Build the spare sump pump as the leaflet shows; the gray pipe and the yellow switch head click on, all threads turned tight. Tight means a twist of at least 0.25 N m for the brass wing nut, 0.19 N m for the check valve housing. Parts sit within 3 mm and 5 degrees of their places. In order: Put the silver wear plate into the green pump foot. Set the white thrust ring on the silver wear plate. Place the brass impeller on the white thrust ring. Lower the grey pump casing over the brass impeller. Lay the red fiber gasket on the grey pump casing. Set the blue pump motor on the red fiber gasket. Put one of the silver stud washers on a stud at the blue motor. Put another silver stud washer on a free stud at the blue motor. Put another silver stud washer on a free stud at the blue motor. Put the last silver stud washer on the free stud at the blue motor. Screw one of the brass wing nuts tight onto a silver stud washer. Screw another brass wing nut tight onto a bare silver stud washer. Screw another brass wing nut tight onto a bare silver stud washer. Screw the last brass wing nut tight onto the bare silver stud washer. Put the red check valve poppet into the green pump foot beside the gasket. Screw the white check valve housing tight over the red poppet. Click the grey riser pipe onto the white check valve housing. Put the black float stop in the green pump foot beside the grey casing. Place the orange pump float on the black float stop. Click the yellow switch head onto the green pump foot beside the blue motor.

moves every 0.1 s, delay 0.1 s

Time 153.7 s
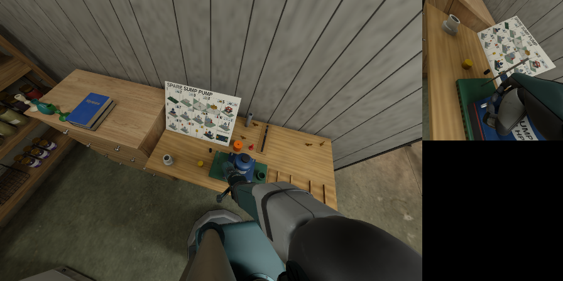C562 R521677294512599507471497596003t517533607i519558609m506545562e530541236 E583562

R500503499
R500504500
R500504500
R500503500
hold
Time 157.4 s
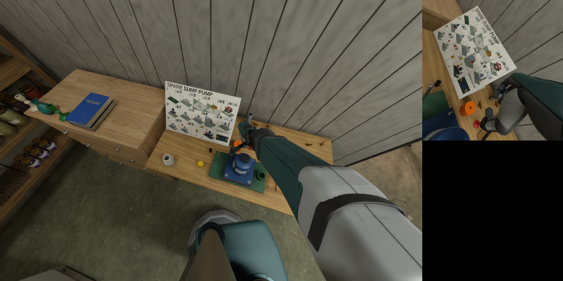C562 R537643327510599504490497599014t517526607i517568608m506543574e536537227 E583562

R536501521501507501500
R528500513500506500500
R522500509500504500500
R521501508501504500500
R528505511501505500500
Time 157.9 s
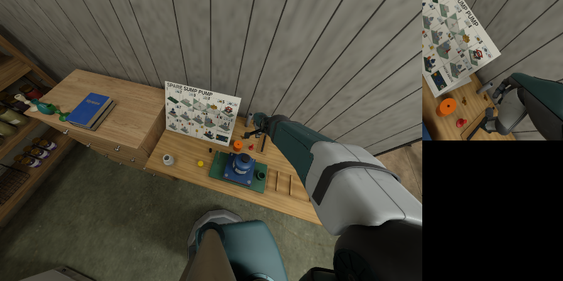C562 R553643338509600502502497600014t517526607i517568608m506543574e541541235 E583562

R536509516500507501500
R541518521500508501500
R541527523501508501500
R536536523501506501500
R530542522501505500500
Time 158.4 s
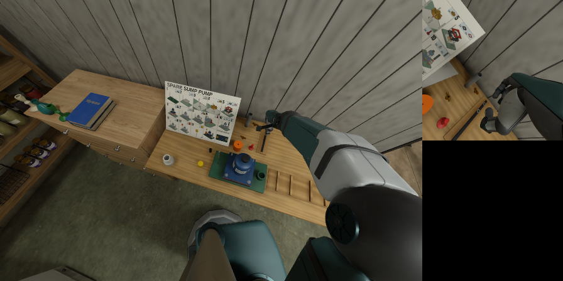C562 R570650347508600502514497599014t517526607i517568608m506543574e548549245 E583562

R525547521501504500500
R523548520501503500500
R520546518500503500500
R518541517
R513532513501502500500
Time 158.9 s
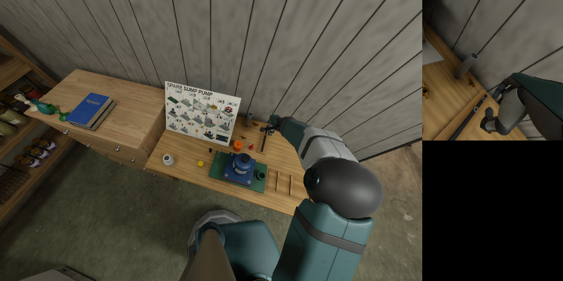C562 R583673357507600501521498598014t517526607i517568608m506543574e556568260 E583562

R509522509
R505510504501501500500
hold
hold
hold
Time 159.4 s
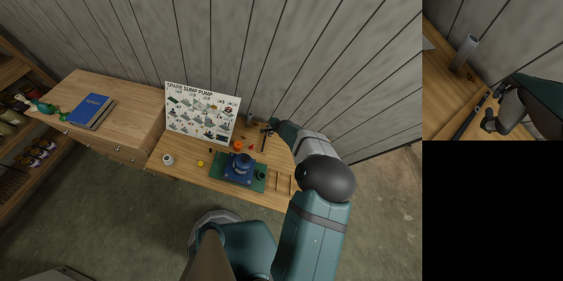C562 R588683362507600501523497597014t517526607i517568608m506543574e559577265 E583562

hold
hold
R499499500
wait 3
R500507500
R500516500
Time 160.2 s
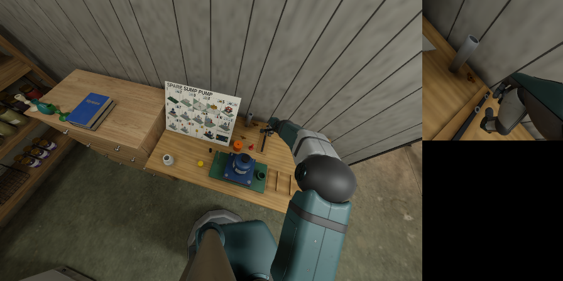C562 R587683362507600502523497597014t517526607i517568608m506543574e559577265 E583562

R500524499
R500526499
R500523500
R500517500
R500510500
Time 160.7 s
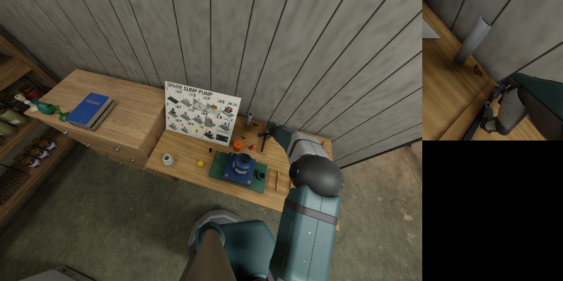C562 R587694362507600501523497597014t517526607i517568608m506543574e560584268 E583562

hold
hold
hold
R500502499
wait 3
R500501500t500505500i500495500
hold
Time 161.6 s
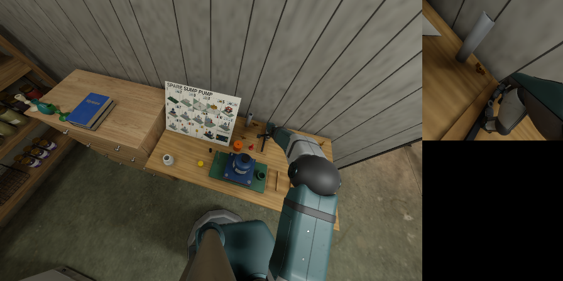C562 R587695362507600502523497597014t517526606i517568608m506543574e560586269 E583562

Ri501495500
Ri501495500
Ri501495500
Rt500502500i500495500
Rt500503500i500495500
